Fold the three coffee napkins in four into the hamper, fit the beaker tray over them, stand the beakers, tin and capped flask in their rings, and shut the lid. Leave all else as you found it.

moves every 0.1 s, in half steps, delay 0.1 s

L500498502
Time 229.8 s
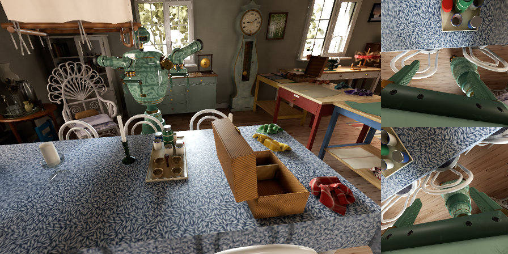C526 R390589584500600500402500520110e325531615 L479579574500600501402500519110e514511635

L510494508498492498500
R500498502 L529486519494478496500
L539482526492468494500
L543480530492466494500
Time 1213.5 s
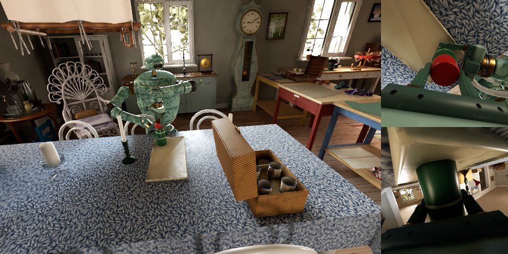C526 R446652524567523429573500569069e343615576 L443631528500600501439499579059e498576575

L500502500498528500500
L500502500498530500500
L500500500498530500500
L500500500498528500500
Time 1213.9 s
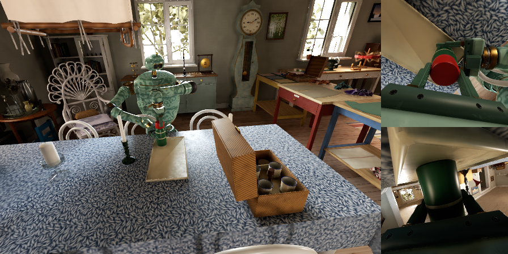C526 R446652523567523429573500569069e343615576 L443631528500600501457499590059e498578575

L498500500498528500500
L500500502498528500500
L500502502498528500500
L500500500498528500500
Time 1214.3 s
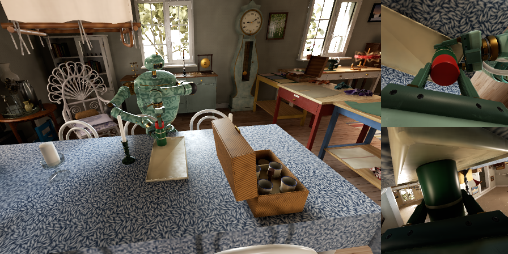C526 R446652523567522429573500569069e343615576 L443631528500600501476499597059e498580574

L500502500498528500500
L500500500498528500500
L500500500498524500500
L500500500498514500500
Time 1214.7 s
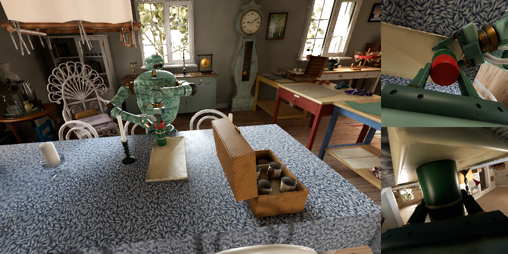C526 R446652523567523429573500569069e343615576 L443631528501600502497498600059e498582574

hold
hold
L500500502498504500500
L500500502498514500500
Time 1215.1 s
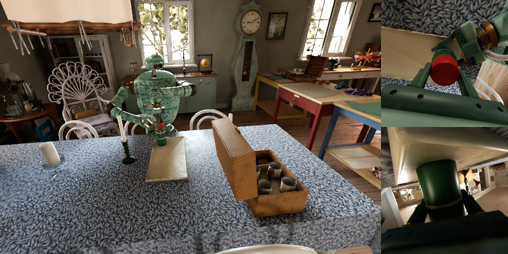C526 R446652523567523429573500569069e343615576 L443631528501600502501498600059e498582574

L500502502498524500500
L500502500498528500500
L500500502498528500500
L500500502498528500500
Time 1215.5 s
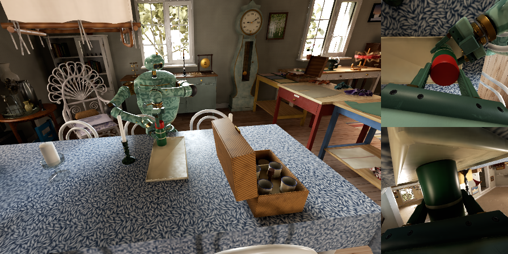C526 R446652523567522429573501569069e343615576 L443631528501600501521499598059e498584574

L500500502498528500500
L500502500498528500500
L500502500498530500500
L500500500498530500500
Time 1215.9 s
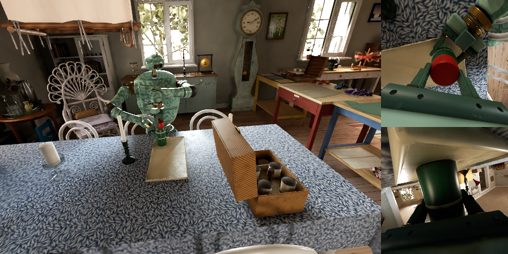C526 R446652523567523429573501569069e343615576 L443631528501600501541499591059e498586573

L500500502498528500500
L500500502498528500500
L500502502498528500500
L500502500498528500500
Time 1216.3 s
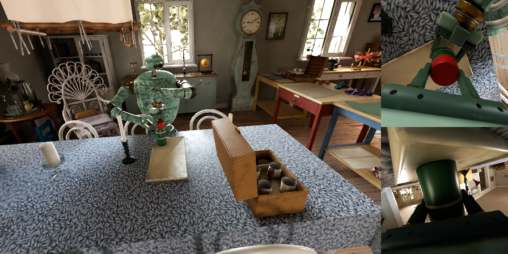C526 R446652524567522429573501569069e343615576 L443631528501600501557499582059e498587573

L500500500498528500500
L500500500498528500500
L500500502498530500500
L500502502498530500500
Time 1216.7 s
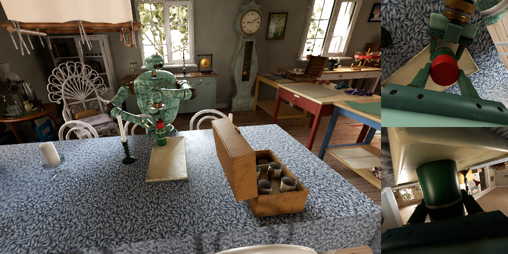C526 R446652523567523429573501569069e343615576 L443631528501600501573498568059e498589573

L500500502498528500500
L500500500498528500500
L500502500498530502500
L500502500498528502500
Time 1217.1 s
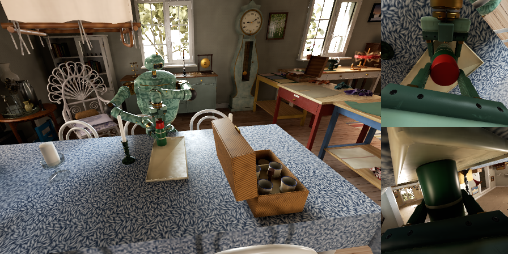C526 R446652523567523429573501568069e343615576 L443631528501600501586498551059e497591573

L500500502498528500500
L500500502498530500500
L500500502498530502500
L500502500498530502500
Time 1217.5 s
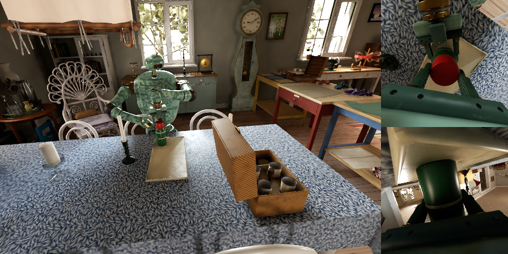C526 R446652523566523429573501568069e343615576 L443631528501600500595499532059e497592573

L500500500498530500500
L500500502498530500500
L500500504500530500500
R500496502500498500500 L500498502500490500500
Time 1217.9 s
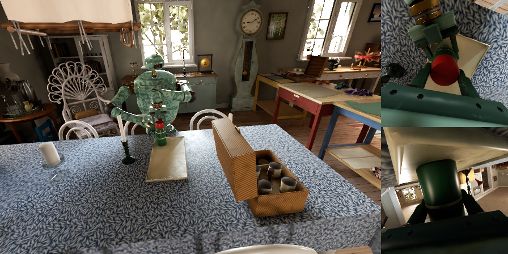C526 R446652523565523427575501567069e343616576 L443631528501600499599499513059e497594573

hold
hold
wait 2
L500498500500500500500
L500500500500502500500
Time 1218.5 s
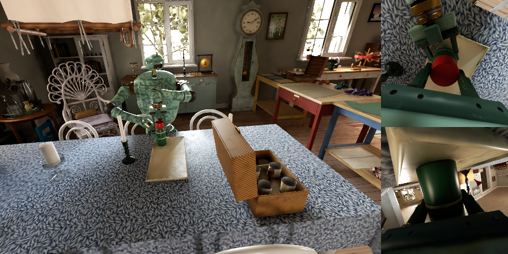C526 R446652523566523428574500568069e343615576 L443631528501600500598499520059e497594573

L500500500498504500500
L500500500498506500500
L500500500500506500500
L500500502500506500500
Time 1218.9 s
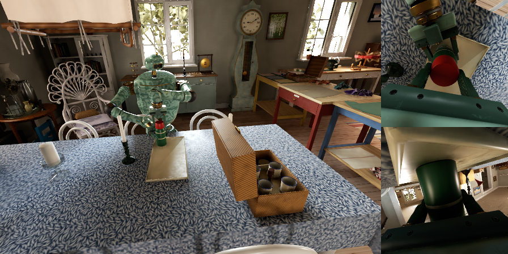C526 R446652523565523428574500567069e343615576 L443631528501600500598499518059e497594573

L500502502498506498500
L500500502498508500500
L500500500500508500500
L502500500500506500500
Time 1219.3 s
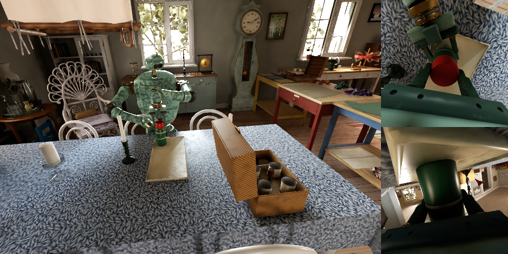C526 R446652523565523427575500567069e343615576 L443631528501600500599499513059e497594573

hold
L500502502498504498500
hold
hold
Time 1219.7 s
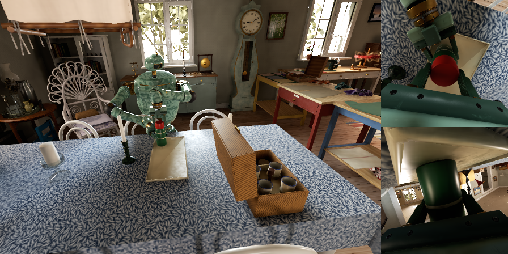C526 R446652523565523427575500567069e343615576 L443631528501600500599499511059e497594573

hold
L502500500500502500500
L502500500500506500500
L500500500500508500500
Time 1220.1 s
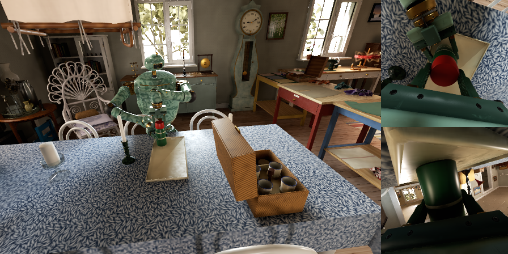C526 R446652523565523427575500567069e343615576 L443631528501600500599499511059e497595573

L500502500498510498500
L500500500498512498500
L500500502500512500500
L500500502500512500500
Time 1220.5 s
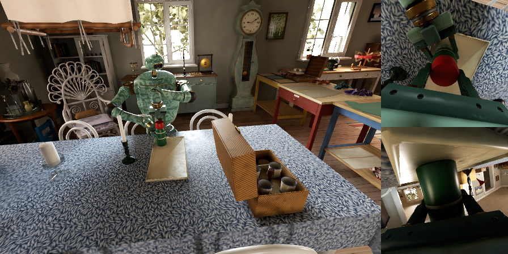C526 R446652523563523426576500565069e344616576 L443631528501600500600499508059e497595573

L500500502500512500500
L500500502500512498500
hold
L500500502500512500500
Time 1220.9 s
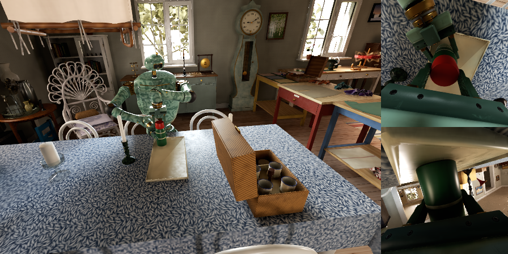C526 R446652523563523426576500565070e344616576 L443631528501600500600499506059e497595573

hold
hold
L500502502500512498500
hold
